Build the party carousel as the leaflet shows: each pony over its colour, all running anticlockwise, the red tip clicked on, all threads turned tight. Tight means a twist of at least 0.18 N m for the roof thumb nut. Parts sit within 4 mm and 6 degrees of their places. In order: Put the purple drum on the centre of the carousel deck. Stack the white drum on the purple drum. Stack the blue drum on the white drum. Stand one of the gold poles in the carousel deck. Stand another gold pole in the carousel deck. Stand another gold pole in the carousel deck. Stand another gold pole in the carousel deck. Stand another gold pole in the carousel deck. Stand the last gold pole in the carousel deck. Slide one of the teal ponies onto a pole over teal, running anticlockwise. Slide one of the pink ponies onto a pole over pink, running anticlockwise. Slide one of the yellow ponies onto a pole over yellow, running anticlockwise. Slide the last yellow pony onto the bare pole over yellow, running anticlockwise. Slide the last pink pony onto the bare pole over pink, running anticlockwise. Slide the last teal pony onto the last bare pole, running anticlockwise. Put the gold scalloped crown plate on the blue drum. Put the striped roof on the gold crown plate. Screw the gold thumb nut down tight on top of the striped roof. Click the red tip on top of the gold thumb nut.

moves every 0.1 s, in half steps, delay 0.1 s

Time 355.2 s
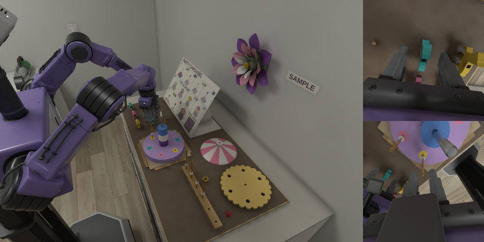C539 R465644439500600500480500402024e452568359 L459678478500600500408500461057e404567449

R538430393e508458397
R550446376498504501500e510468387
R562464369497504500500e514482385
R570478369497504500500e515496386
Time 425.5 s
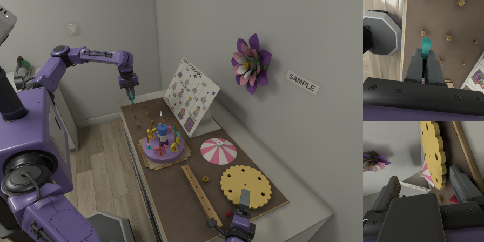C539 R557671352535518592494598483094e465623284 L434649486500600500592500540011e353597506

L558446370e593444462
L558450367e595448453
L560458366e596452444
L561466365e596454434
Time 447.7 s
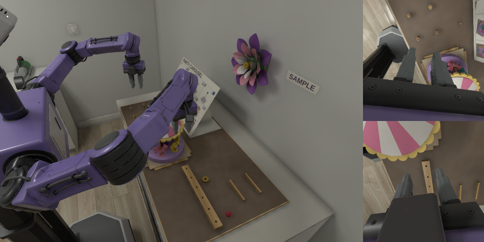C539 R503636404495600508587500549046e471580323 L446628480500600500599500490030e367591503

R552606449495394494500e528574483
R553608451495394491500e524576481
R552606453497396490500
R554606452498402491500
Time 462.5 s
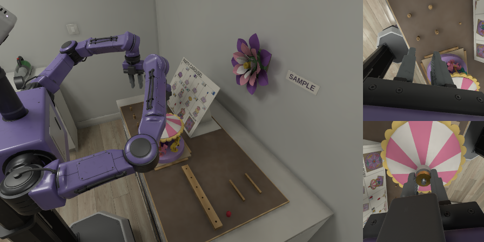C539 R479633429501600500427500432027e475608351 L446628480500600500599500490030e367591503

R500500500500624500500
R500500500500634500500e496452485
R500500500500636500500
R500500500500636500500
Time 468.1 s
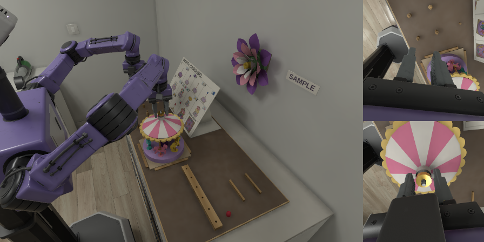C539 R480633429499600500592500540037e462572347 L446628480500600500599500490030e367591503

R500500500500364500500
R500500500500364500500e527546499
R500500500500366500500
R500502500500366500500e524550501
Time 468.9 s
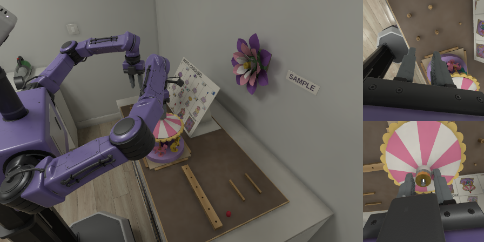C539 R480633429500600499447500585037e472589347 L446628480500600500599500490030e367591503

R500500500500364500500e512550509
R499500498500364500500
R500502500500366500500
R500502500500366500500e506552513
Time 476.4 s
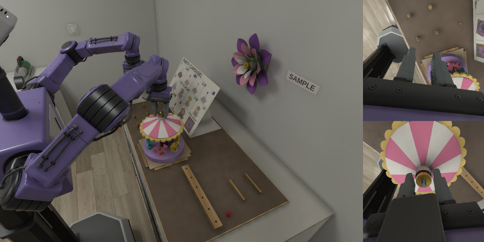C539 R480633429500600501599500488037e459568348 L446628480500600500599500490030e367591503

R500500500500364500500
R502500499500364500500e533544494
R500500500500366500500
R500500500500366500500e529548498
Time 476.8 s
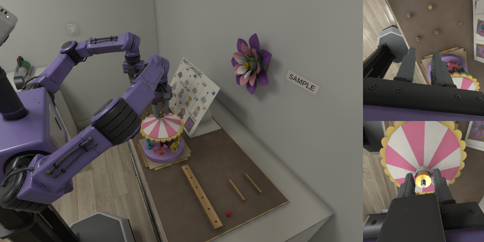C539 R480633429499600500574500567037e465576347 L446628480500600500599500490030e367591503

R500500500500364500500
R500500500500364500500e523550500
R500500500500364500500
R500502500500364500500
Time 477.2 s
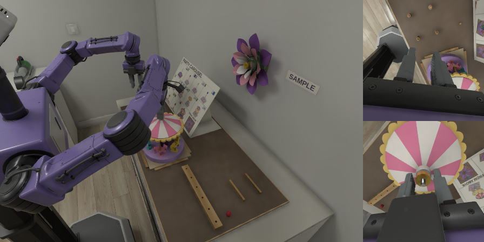C539 R480633429499600500498500600037e470585346 L446628480500600500599500490030e367591503

R500502500500366500500e515546503
R499500498500366500500
R499500498500364500500e513554507
R500500500500364500500
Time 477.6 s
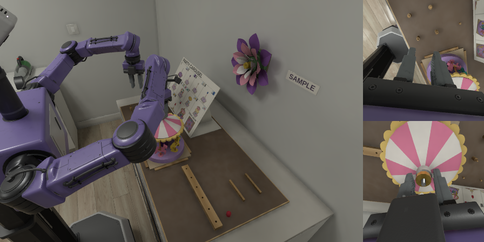C539 R480633429500600499423500564037e473593347 L446628480500600500599500490030e367591503

R500502500500364500500
R500500500500364500500e506552513
R498500501500368500500
R500500500500380500500
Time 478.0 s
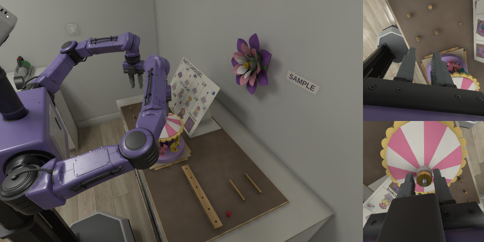C539 R480633429500600499401500483037e474602349 L446628480500600500599500490030e367591503

R500500500500400500500
R500500500500438500500
R500500500500472500500
hold
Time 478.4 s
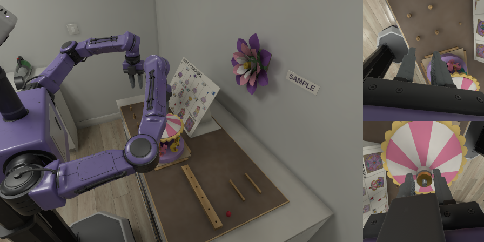C539 R480633429500600500432500427037e475609351 L446628480500600500599500490030e367591503

hold
hold
R499500498500500500494
hold
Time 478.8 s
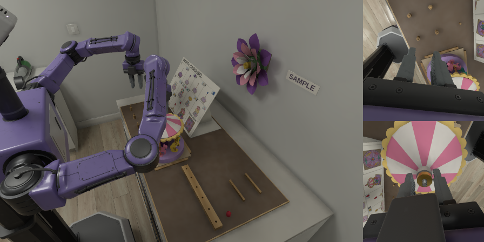C539 R480633429500600500434500425034e475609351 L446628480500600500599500490030e367591503

R500500500500500500494
hold
R500500500500500500494
hold
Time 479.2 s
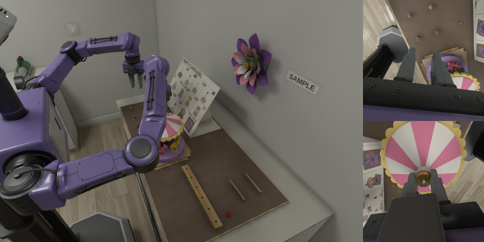C539 R480633429500600500434500425026e475609351 L446628480500600500599500490030e367591503

R500500500500514500500e500500500
R500500500500540500500
R500500500500572500500
R500500500500602500504e500464487
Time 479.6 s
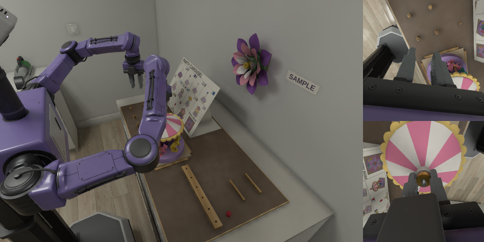C539 R480633429500600500424500435025e475608351 L446628480500600500599500490030e367591503

R500500500500620500500
R500500500500628500500e497456490
R500500500500628500500
R501500502500628500500 L500500500
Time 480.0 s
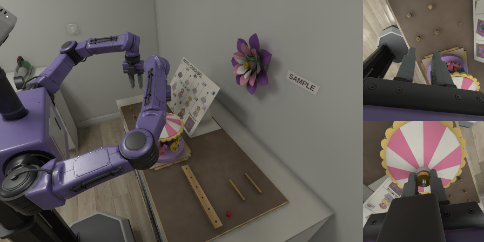C539 R480633429500600500400500504025e474601349 L446628480500600500599500490030e367591503

R501500502498628501500e489454493
R501500502498630501500
R501500502500630500500e488458494
R501500502500630500500
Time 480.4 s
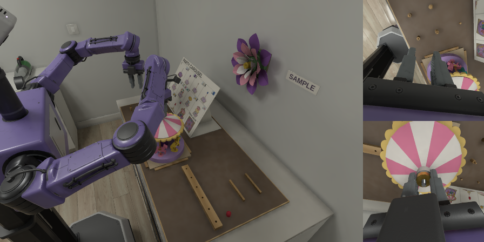C539 R479633429500600500435500576025e473592347 L446628480500600500599500490030e367591503

R501500502500628500500
R500500500500628500500e483456498
R502500499500630500500
R502500499500630500500
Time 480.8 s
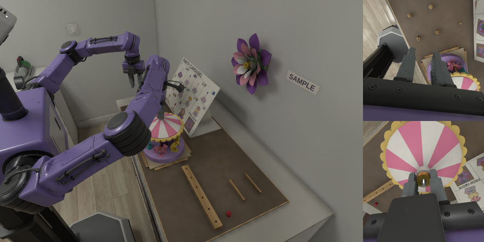C539 R479633429499600500510500599025e470584346 L446628480500600500599500490030e367591503

R502500499500630500500e475458504
R502502499499628498500
R502502499499628498500e472462510
R500502500497628500500
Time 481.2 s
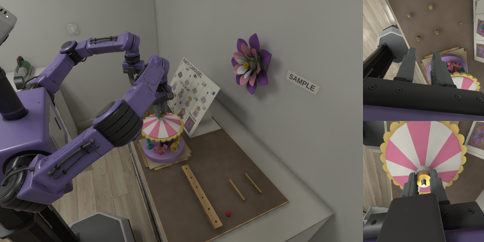C539 R479633429500600501580500561025e465576346 L446628480500600500599500490030e367591503

R502500499498622501500
R502500499500608500500e472470510
R502500499500590500500
R502500499500576500500
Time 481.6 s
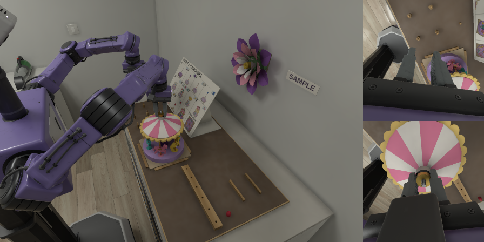C539 R480634429500600501600500491025e460569348 L446628480500600500599500490030e367591503

R502500499500568500500
R500500500500564500500
R500500500500564500500
R500500500500564500500e482486509
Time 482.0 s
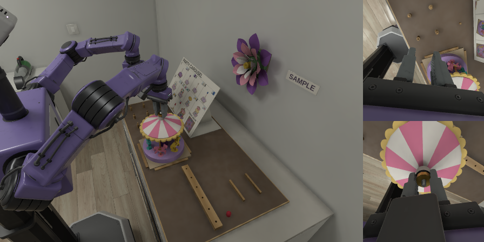C539 R480634429500600501586500450025e455566350 L446628480500600500599500490030e367591503

R500500500500564500500
R500500500500564500500
R500500500500564500500
R500500500500564500500
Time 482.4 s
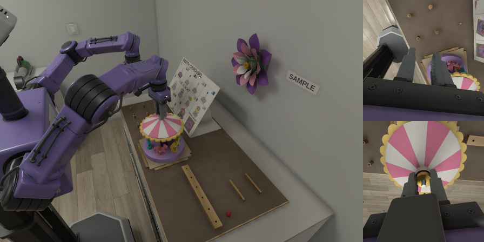C539 R480634429500600501560500420025e452563351 L446628480500600500599500490030e367591503

R500500500500564500500
R500500500500564500500e481490512
R500500500500556500500
R500500500500542500500
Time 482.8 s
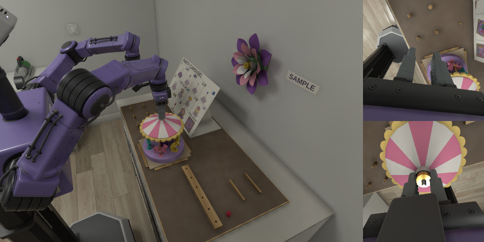C539 R480634429500600500523500403025e447560354 L446628480500600500599500490030e367591503

R500500500500528500500
R500500500500522500500
R500500500500522500500
R500500500500522500500
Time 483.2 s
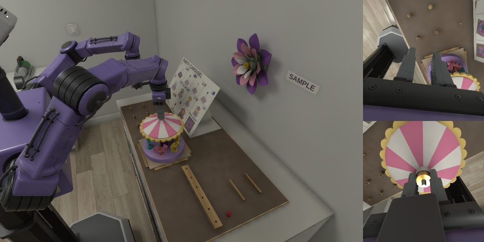C539 R480634429501600500504500400025e445559355 L446628480500600500599500490030e367591503

R500500500500522500500
R500500500500522500500
R500500500500522500500
R500500500500498500500
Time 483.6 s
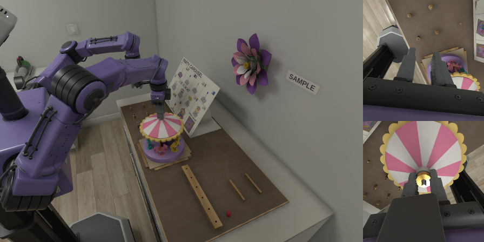C539 R480634429500600500492500400025e444559356 L446628480500600500599500490030e367591503

hold
hold
hold
hold
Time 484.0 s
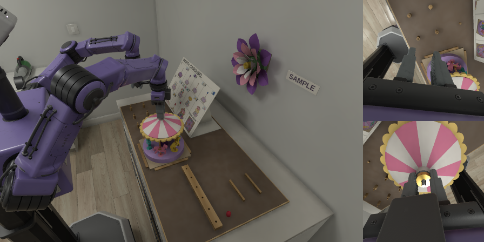C539 R480634429500600500492500400025e444559356 L446628480500600500599500490030e367591503

R500500500500512500500
R499498498500530500500
R499498498500544500500
R500498500500548500500
R500498500500550500500
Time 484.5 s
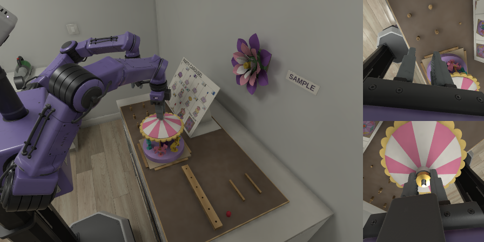C539 R480634429500600500480500402026e442558357 L446628480500600500599500490030e367591503

R500498500500546500504
R500498500500532500500
hold
R500500500500506500500
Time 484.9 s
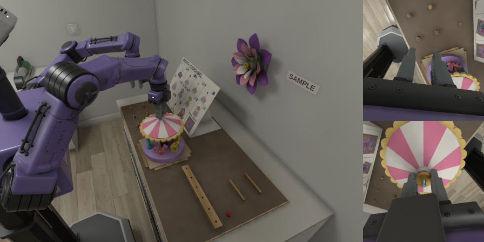C539 R480634429500600500455500411027e439558359 L446628480500600500599500490030e367591503

hold
hold
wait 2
R500500500500502500511
hold
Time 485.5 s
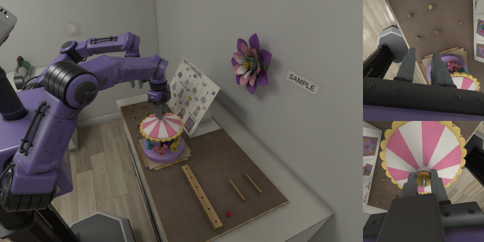C539 R480634429500600500453500412027e439558359 L446628480500600500599500490030e367591503

hold
hold
R499486498
R499464498
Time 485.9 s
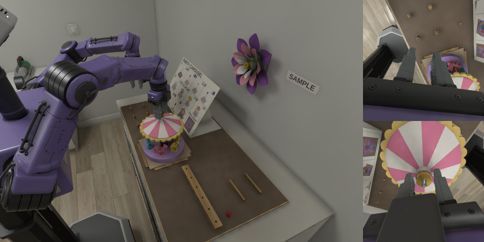C539 R480634429500600500452500412038e439558359 L446628480500600500599500490030e367591503

R503452495
R509454488
R524476469500498500500e512494473
R547502443500496500500e525494460
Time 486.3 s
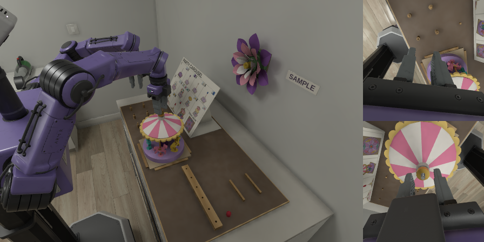C539 R480626428500600500452500412038e438556357 L446628480500600500599500490030e367591503

R567530417500494500500e535496447
R582550400500492500500e543500441
R587562391500490500500e547508437
R589566387500490500500e550516438
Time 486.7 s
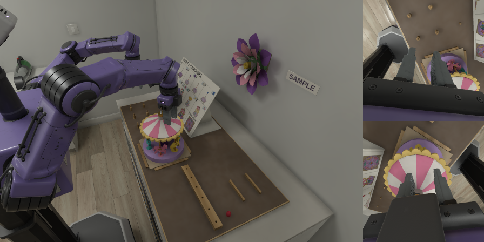C539 R493631413500600500456500410038e444555349 L446628480500600500599500490030e367591503

R587568388500488500500e550522440
R587568388499488498500e549528443
R588568389499490498500e551532445
R588570389500490500500
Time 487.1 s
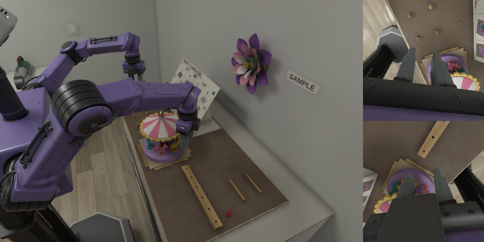C539 R509644393500600500463500407038e453559337 L446628480500600500599500490030e367591503

R588570389500490500500
R588570389500490500500
R588570389499490498500
R587572391499490498500e546564458
